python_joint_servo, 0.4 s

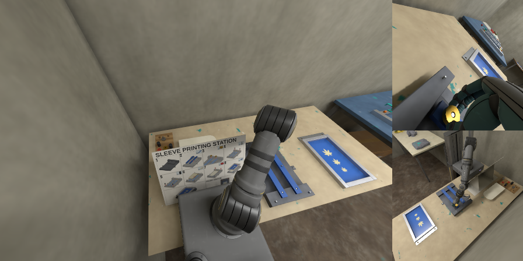R joints 37 38 -12 107 -66 20 105, 340 -398 58, 0 0 -100, 0 -100 0, 17, tips 6 24 103, 20 52 105, 5 54 105. Torso joints 588. Base. Camera 15 141 735, 62 -14 -77, -22 -98 0
arm.servo_j([0.650, 0.661, -0.205, 1.862, -1.147, 0.351, 1.833])
arm.gripper.move(0.017)
arm.move_thumb(0.006, 0.024, 0.103)
arm.move_index(0.020, 0.052, 0.105)
arm.move_middle(0.005, 0.054, 0.105)
torso.move(0.588)
base.move(0.000, 0.000, 0.000)

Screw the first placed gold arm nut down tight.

arm.servo_j([0.657, 0.674, -0.182, 1.833, -1.076, 0.419, 1.838])
arm.gripper.move(0.002)
arm.move_thumb(0.024, 0.062, 0.082)
arm.move_index(0.017, 0.028, 0.092)
arm.move_middle(0.004, 0.039, 0.098)
